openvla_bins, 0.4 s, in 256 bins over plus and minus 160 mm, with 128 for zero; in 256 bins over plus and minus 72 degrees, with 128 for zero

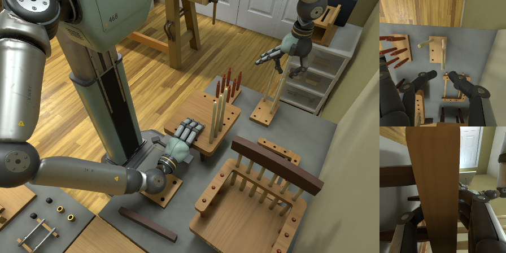R 21 7 868, 55 -67 50, -2 -61 -79, 20, tips 0 -19 145, 23 18 146, 0 18 146, -23 18 146. L 339 -191 887, 0 61 79, 83 44 -35, 22, tips 0 21 145, 23 -103 129, 0 -19 146, -23 -103 129. Base. Camera 823, 0 -61 -79

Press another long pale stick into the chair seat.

128 128 128 128 128 128 10 128 128 128 128 128 128 128 128 128 128 128 128 128 132 134 128 128 128 46 128 128 128 128 128 128 128 128 128 128 128 128 128 128 128
